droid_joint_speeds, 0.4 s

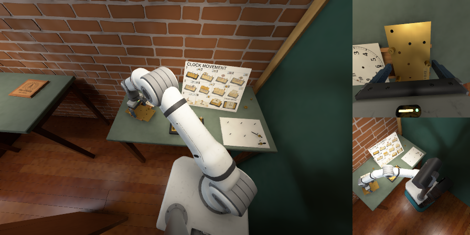R joints -57 55 73 0 53 -23, 417 559 36, 0 -1 -100, -99 17 0, 110. Torso joints 469. Base. Camera -8 169 708, 53 15 -83, 27 -96 0

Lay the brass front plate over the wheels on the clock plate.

[0.00, 0.04, 0.00, 0.00, -0.03, 0.00, 0.00, 0.000, 0.000, 0.000, 0.000]
